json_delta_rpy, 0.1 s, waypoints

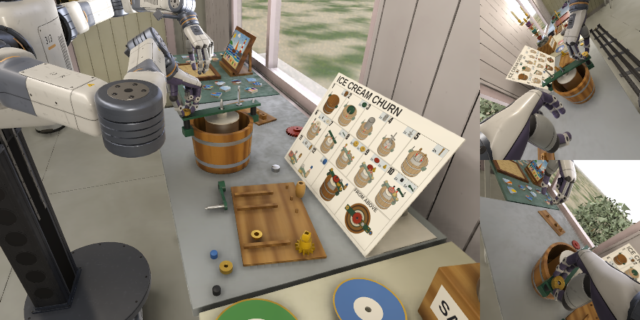R 429 -18 968, 0 0 -100, 76 65 0, 18, tips 10 31 123, 24 62 125, 6 65 125, -10 43 56, -22 42 51. L 488 239 1012, 0 0 -100, -45 89 0, 35, tips 15 -22 125, 24 -72 126, 6 -71 125, -10 -40 66, -21 -39 60. Base. Camera 431 -895 1341, 15 83 -53, 98 -18 0

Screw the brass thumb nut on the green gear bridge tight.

{"right": {"position": {"x": 0.7, "y": -1.2, "z": 0.7}, "rotation": {"roll": -0.3, "pitch": 0.0, "yaw": -1.8}, "grip": 0.03, "thumb": {"thumb_x": 13.6, "thumb_y": 26.9, "thumb_z": -11.0}, "index": {"index_x": -2.3, "index_y": -11.5, "index_z": -3.8}, "middle": {"middle_x": -0.5, "middle_y": -13.5, "middle_z": -5.4}, "ring": {"ring_x": -0.1, "ring_y": -0.3, "ring_z": 0.2}, "little": {"little_x": 0.3, "little_y": 0.0, "little_z": 0.0}}, "left": {"position": {"x": 0.5, "y": 0.2, "z": -0.1}, "grip": 0.35, "thumb": {"thumb_x": 0.1, "thumb_y": 0.0, "thumb_z": 0.0}, "index": {"index_x": 0.0, "index_y": 0.4, "index_z": 0.0}, "ring": {"ring_x": 0.0, "ring_y": 0.0, "ring_z": 0.1}, "little": {"little_x": 0.5, "little_y": -0.4, "little_z": -1.0}}, "base": {"forward": -0.3, "left": 0.2, "turn_left": -0.1}}
